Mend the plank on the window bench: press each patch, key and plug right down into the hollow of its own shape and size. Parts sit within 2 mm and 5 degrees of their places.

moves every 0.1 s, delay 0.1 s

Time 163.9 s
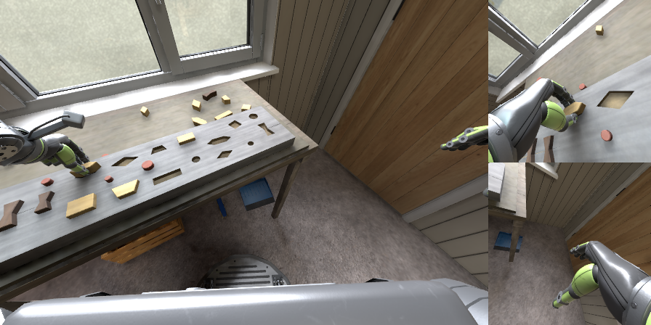C552 R616568301500600500512500599096t515488623i521606624m504606625r487607622l472604602e632563218 L393589317499600501561502421016t514469624i523438625m505438625r490457556l478458551e367551233 E498551

L497500499499508500500
L498500498499508500500
L499500498500502500500
L501500498500495500500
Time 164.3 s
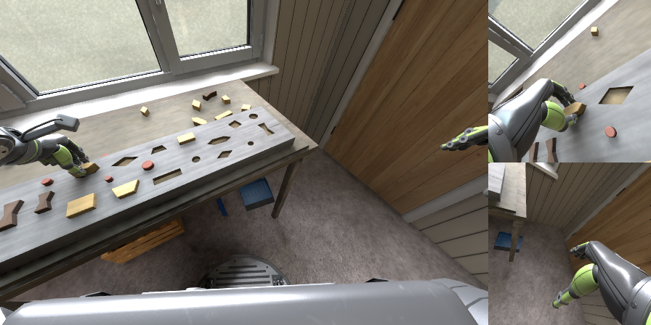C552 R616568301500600500512500599096t515488623i521606624m504606625r487607622l472604602e632563218 L392589317499600501554501416015t513469624i524439625m506438625r490457556l478458551e367550229 E498551

L503500500500491500500
L503500502500492500500
L502500502500499500500
L502500503500505500500
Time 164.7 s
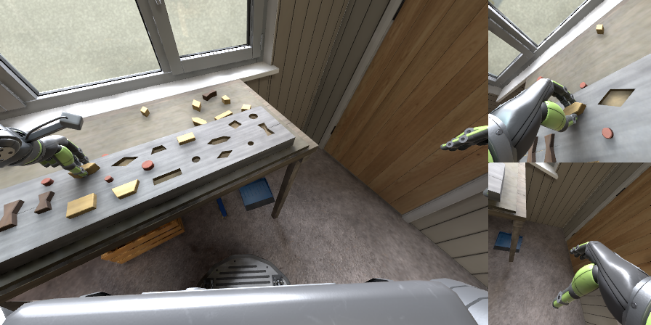C552 R616568301500600500512500599096t515488623i521606624m504606625r487607622l472604602e632563218 L393589316499600501562501421015t513469624i524439625m506438625r490457556l478458551e367551232 E498551

L500500503500508500500
L498501503500508500500
L498503501500502500500
L498505500500495500500
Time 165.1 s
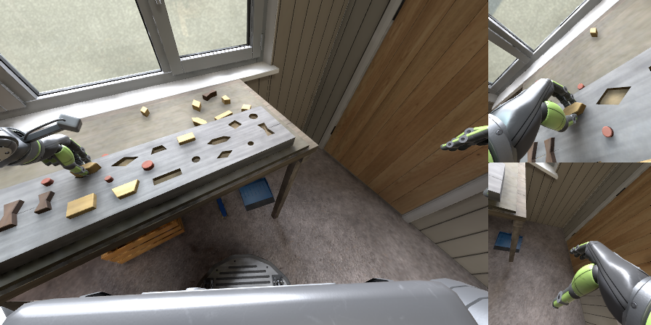C552 R616568301500600500512500599096t515488623i521606624m504606625r487607622l472604602e632563218 L393589317499600501553502416015t513469624i524439625m506438625r490457556l478458551e367550230 E498551

L498508500
L499510500499498500500
L499510500
hold
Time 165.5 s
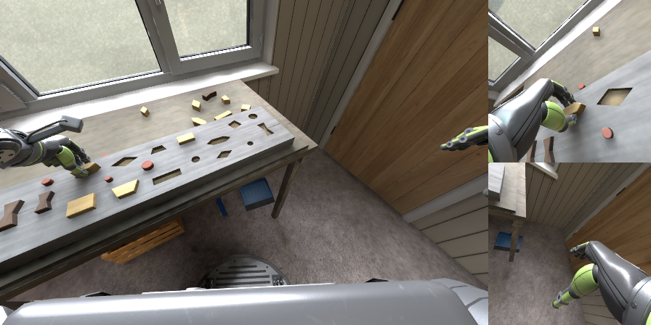C552 R616568301499600500512500599096t515488623i521606624m504606625r487607622l472604602e631563219 L392590317498600502557503418015t513469624i524440625m506438625r490457556l478458551e366550231 E498551

Lt505470488m500514494
hold
hold
L499505500
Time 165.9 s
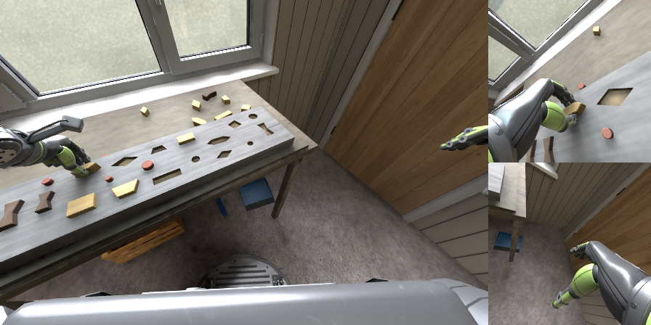C552 R616568301499600500512500599096t515488623i521606624m504606625r487607622l472604602e631563219 L392590317499600502558502418015t513469624i524440625m507438625r490457556l478458551e366550231 E498551

L499500500
L500497500
L500494500
L500493500
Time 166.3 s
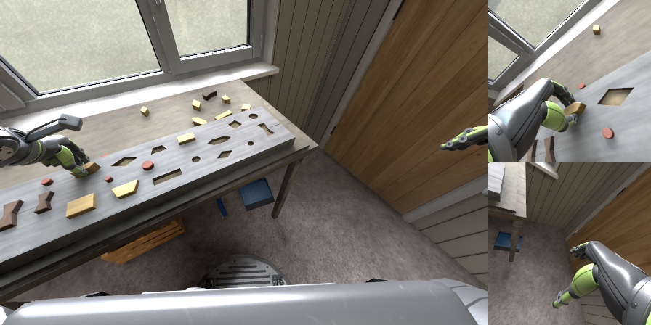C552 R616568301500600500512500599096t515488623i521606624m504606625r487607622l472604602e632563218 L393589317499600501558501418016t514469624i524439625m507438625r490457556l478458551e367550231 E498551

hold
L500498501
hold
hold
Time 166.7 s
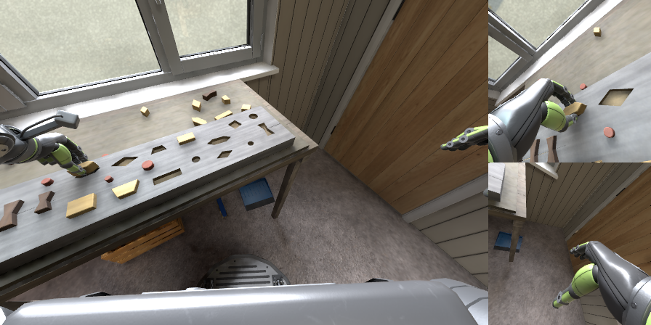C552 R616568301500600500512500599096t515488623i521606624m504606625r487607622l472604602e632563218 L392588317499600501558502418015t514469624i524439625m507438625r490457556l478458551e367550231 E498551

hold
L499501501501498501500
L499502502503497501500
L499504502
L499505501
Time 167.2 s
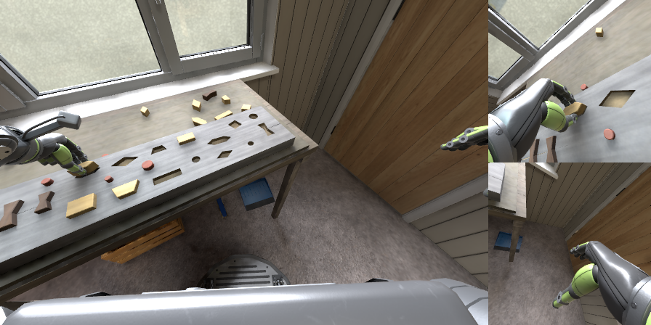C552 R616568301500600500512500599096t515488623i521606624m504606625r487607622l472604602e632563218 L392588317498600503559504420015t514469624i524439625m507438625r490457556l478458551e367550231 E498551

L500504501500500501500
L500503500500499501500
L500502500500496500500
L499502501500494500500
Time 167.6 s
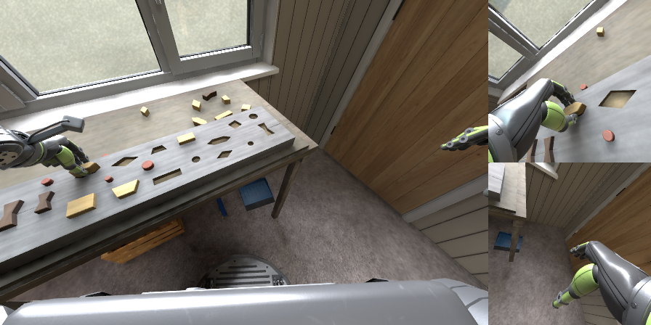C552 R616568301500600500512500599096t515488623i521606624m504606625r487607622l472604602e632563218 L392589317497600504560505420015t514469624i524439625m507438625r490457556l478458551e367550231 E498551

L499502501500499500500
L499502500499505500500
L500502499499508499500
L501502500499508499500
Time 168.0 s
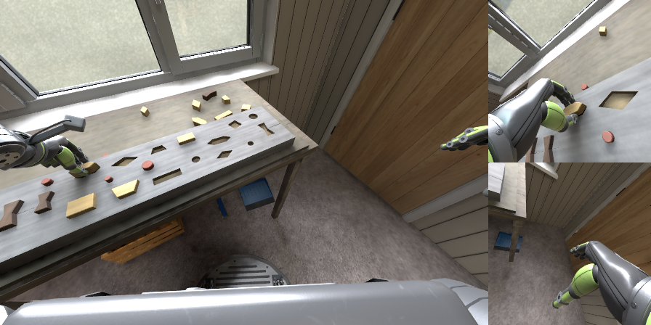C552 R616568301500600500512500599096t515488623i521606624m504606625r487607622l472604602e631563218 L392589317496600504561506421015t514469624i524439625m507438625r490457556l478458551e367550231 E498551

L501502501500502500500
L501502502500495500500
L501502503499492500500
L500502504499492500500
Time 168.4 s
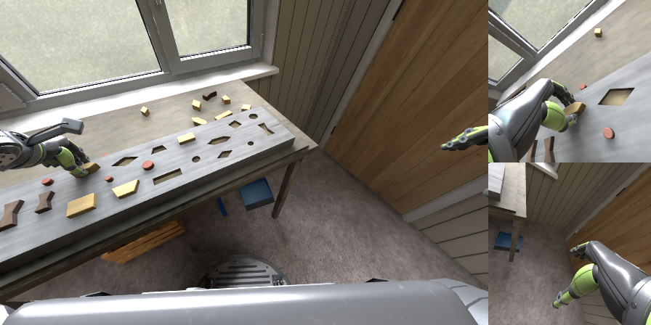C552 R616568301500600500512500599096t515488623i521606624m504606625r487607622l472604602e632563219 L392590317497600504559505419015t514469624i524439625m507438625r490457556l478458551e367550230 E498551

L498502504500498499500
L497502503500506499500
L496502501500509500500i497512496m499514493
L496502500500508500500e500498487
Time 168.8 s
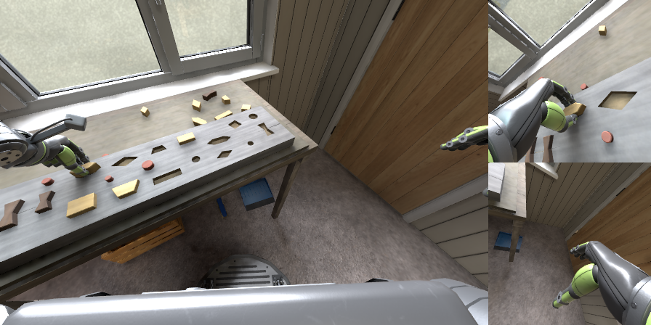C552 R616568301500600500512500599096t515488623i521606624m504606625r487607622l472604602e631563219 L392590317497600503561504421015t513470624i524440625m507439625r490457556l478458551e367550232 E498551

L498502500500501500500e499501494
L499502499500494500500e500501502
L500502499500492500500
L501502500500492500500
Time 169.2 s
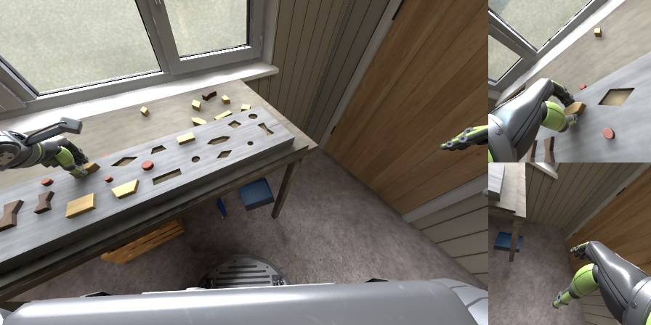C552 R616568301500600500512500599096t515488623i521606624m504606625r487607622l472604602e631563219 L392590317497600504559505419016t514470624i523439625m507439625r490457556l478458551e367550230 E498551

L501502501500498500500
L501502502499505500500
L501502503499509500500
L500503504500508500500
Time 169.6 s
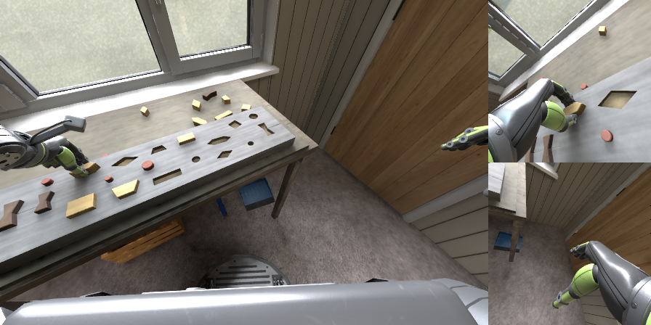C552 R616568301500600500512500599096t515488623i521606624m504606625r487607622l472604602e632563218 L392590317497600504561505421015t513469624i523439625m507438625r490457556l478458551e367550231 E498551

L499504502500502500500
L499507501500496500500
L499510501499496500500
L499512502499498499500
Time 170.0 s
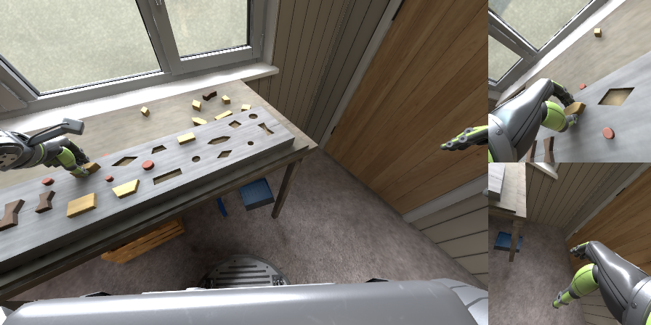C552 R616568301500600500512500599096t515488623i521606624m504606625r487607622l472604602e631563219 L392590317497600505558506419015t514470624i523440625m507439624r490457556l478458551e367550230 E498551

L499512502
Li498513495m498512495
hold
hold
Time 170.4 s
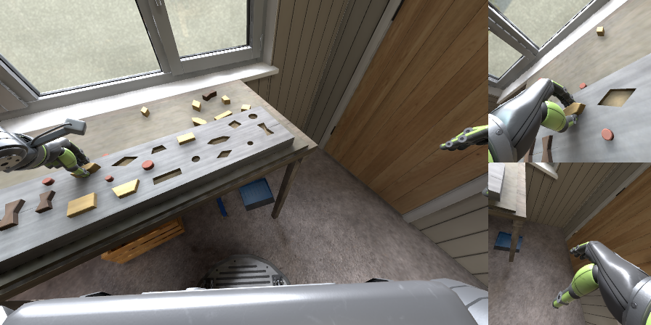C552 R616568301499600500512500599096t515488623i521606624m504606625r487607622l472604602e631563219 L392591318497600505560506420015t513470624i523440625m507440624r490457556l478458551e366550231 E498551

L499505502
L499501501
L499498501
L499495502
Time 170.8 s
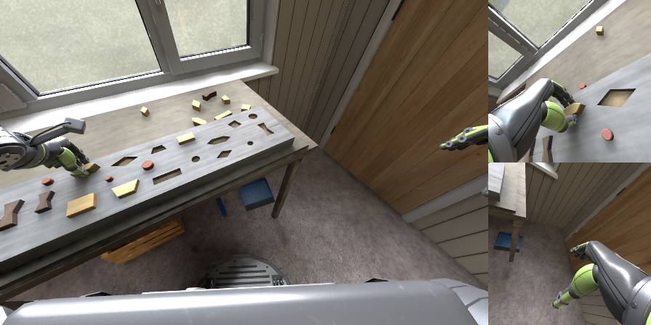C552 R616568301500600500512500599096t515488623i521606624m504606625r487607622l472604602e631563219 L392590317497600504560505420015t513471624i522440625m505440624r490457556l478458551e367550231 E498551

L500495502
L500495501
hold
L499498501
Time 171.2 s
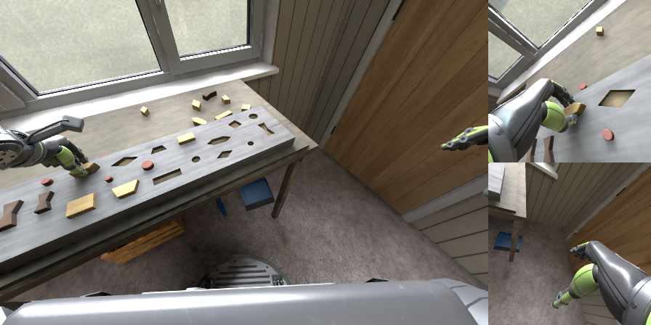C552 R616568301500600500512500599096t515488623i521606624m504606625r487607622l472604602e632563218 L392589317497600504560504420016t513470624i523440625m505439624r490457556l478458551e367550230 E498551

hold
hold
L500495501499500500500
L500489502
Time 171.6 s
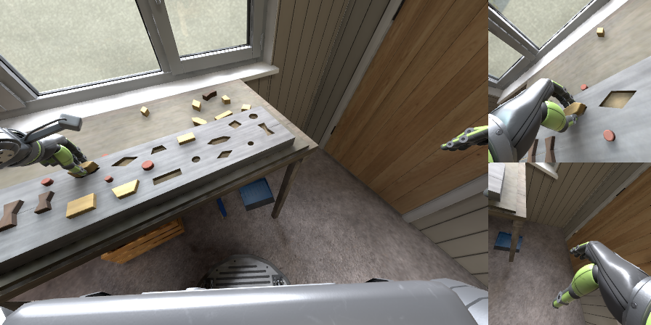C552 R616568301500600500512500599096t515488623i521606624m504606625r487607622l472604602e632563218 L392588317497600504560504420016t513470624i523440625m505439624r490457556l478458551e367550230 E498551

L496481505498500498500
L491477510497500497500i499514495m500513494
L479484521
L468494531
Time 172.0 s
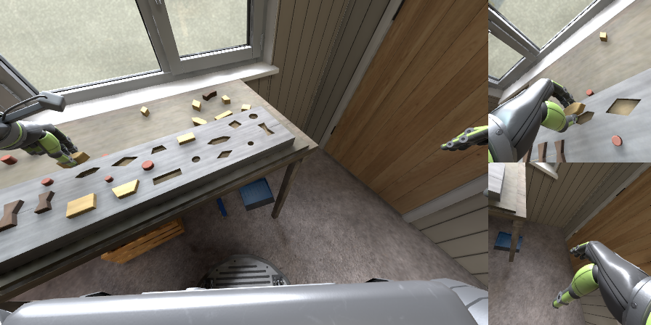C552 R616568301500600500512500599096t515488623i521606624m504606625r487607622l472604602e632563218 L389580320500600501560501420016t514470624i523440625m505439624r490457556l478458551e367551234 E498551

L462501536499500500500
L463506535
L470516529501500502500
L478524521502500503500
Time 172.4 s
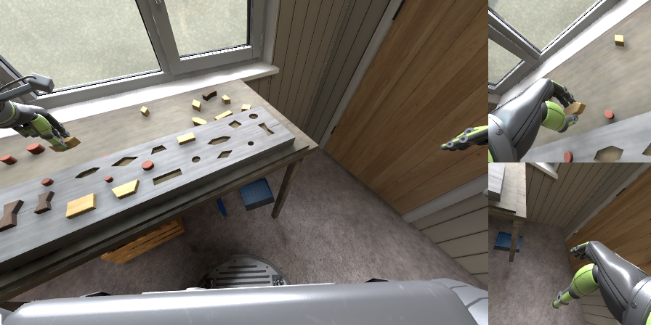C552 R616568301500600500512500599096t515488623i521606624m504606625r487607622l472604602e632563218 L374581334500600499560499420016t514470624i524440625m505439624r490457556l478458551e367553243 E498551

L487527512502500503500
L495526506
L499522502501500502500
L500517501501500502500
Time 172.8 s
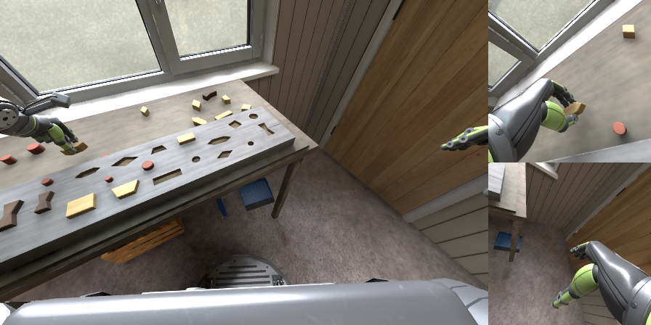C552 R616568301500600500512500599096t515488623i521606624m504606625r487607622l472604602e632563218 L369593339497600501560503420016t514470624i524440625m505439624r490457556l478458551e368555244 E498551

L500511500501500502500
L500507500
L500505500
L500505501
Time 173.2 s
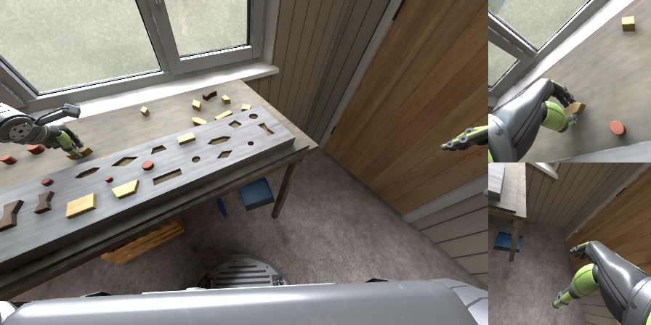C552 R616568301500600500512500599096t515488623i521606624m504606625r487607622l472604602e632563218 L369598339495600502560505420016t514470624i524440625m505439624r490457556l478458551e367556243 E498551

L500505501
L500504501
hold
Lt504470488i497515494m500514493
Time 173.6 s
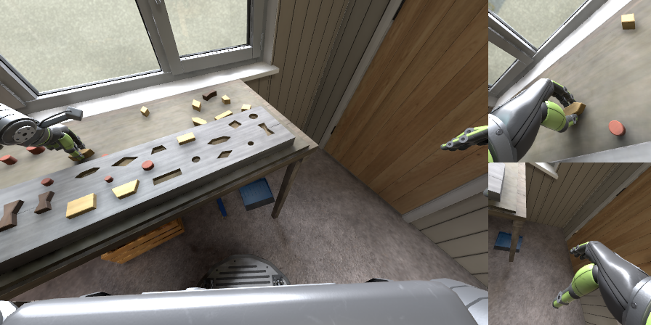C552 R616568301500600500512500599096t515488623i521606624m504606625r487607622l472604602e632563218 L369599339495600502560505420016t514470624i524440625m505439624r490457556l478458551e367556243 E498551

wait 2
Lt502484495i499508497m500507497
Lt500499500i501500500m499500500
Lt500502500i501498500m499498500
Lt500504500i500496500m499496500
Lt500509500i500489500m500490500r500501502l500501501
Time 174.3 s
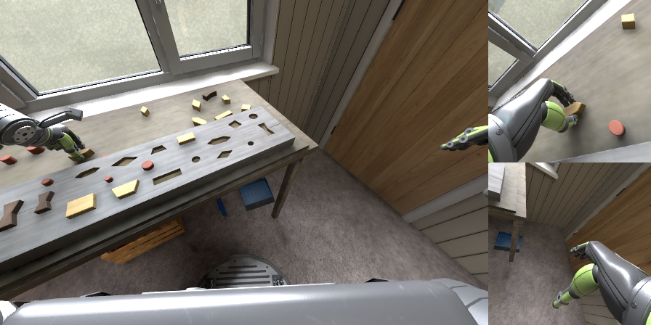C552 R616568301500600500512500599096t515488623i521606624m504606625r487607622l472604602e632563218 L369599339495600502560505420019t514472624i524438625m505438625r490457556l478458551e367556243 E498551

Lt501509500i500489500m501489501r500503503l500500503
Lt501505500i500493500m501493501r500502506l500501503
Lr500501504l501502506
Lr500500503
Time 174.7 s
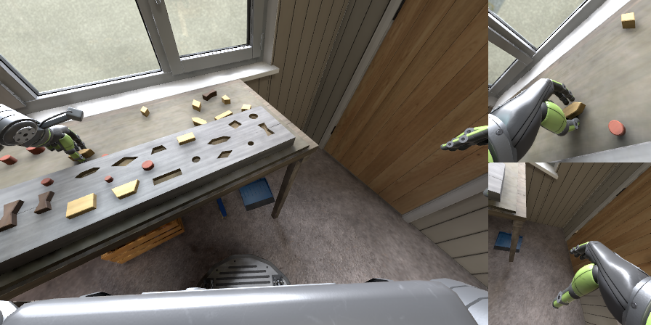C552 R616568301500600500512500599096t515488623i521606624m504606625r487607622l472604602e632563218 L369600339495600502560505420038t514480624i524427625m506427625r490460559l478459553e367556243 E498551

Lr500500502l500500503
Lr500500502l500500502
Lr500500502
Lr500500502
Lr500500502
L500498501
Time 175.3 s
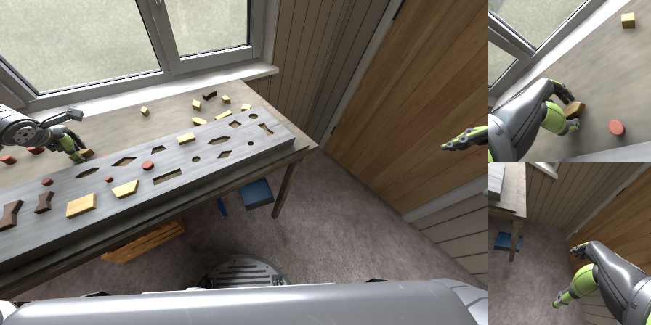C552 R616568301500600500512500599096t515488623i521606624m504606625r487607622l472604602e632563218 L369600339495600502560505420038t514480624i524427625m506427625r490460565l478461559e367556243 E498551

L500496500
L500492500
L500486501500500499500
L500481501
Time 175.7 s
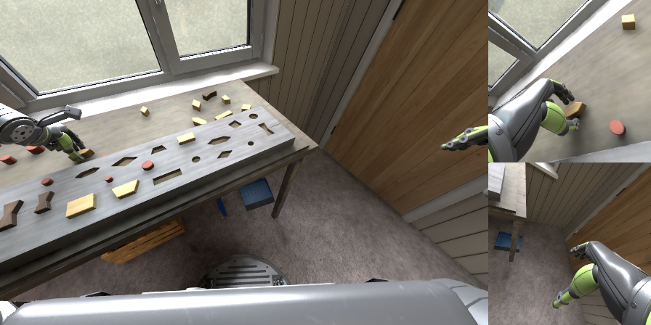C552 R616568301500600500512500599096t515488623i521606624m504606625r487607622l472604602e632563218 L369598339495600502560505420038t514480624i524427625m506427625r490460566l478461559e367556243 E498551

L500478501498500498500
L500480501497500497500
L500486501498500497500
L500492501
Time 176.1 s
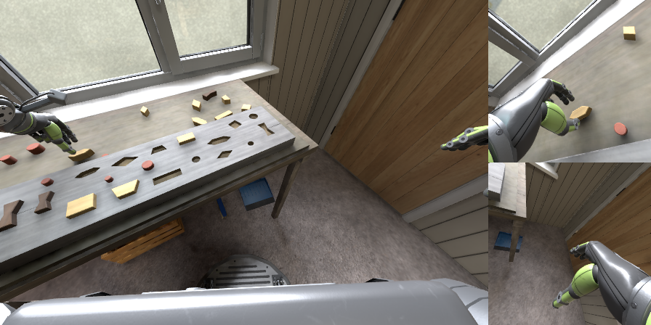C552 R616568301500600500512500599096t515488623i521606624m504606625r487607622l472604602e632563218 L369589339498600500560501420038t514480624i524427625m506427625r490460566l478461559e368555245 E498551

hold
hold
hold
L499505500500501500500i500499500m500499500
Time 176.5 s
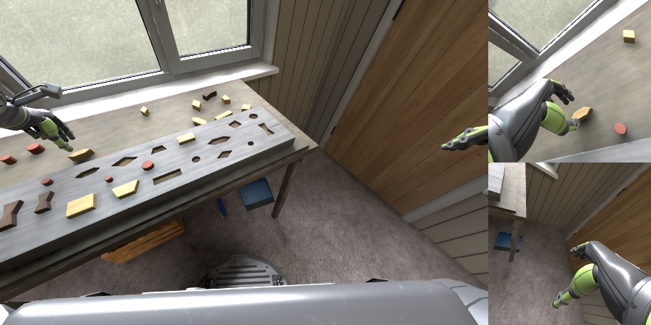C552 R616568301500600500512500599096t515488623i521606624m504606625r487607622l472604602e632563218 L369587339500600500560500420038t514480624i524427625m506427625r490460566l478461559e368555246 E498551

L499510499500502500500
L500507499500502499500
L500502500
hold
